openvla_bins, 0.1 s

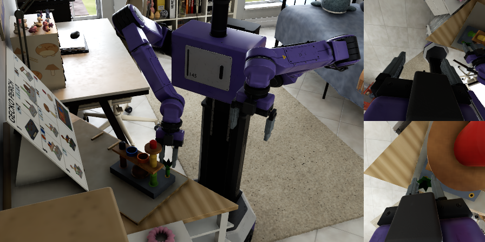R -50 150 1381, -9 97 25, -99 -11 9, 34. L 198 24 1118, -2 81 58, -86 -32 41, 94. Base. Camera 1006, 3 -83 -56

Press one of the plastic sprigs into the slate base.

128 128 128 128 128 128 79 128 128 128 128 128 128 255 128 128 128
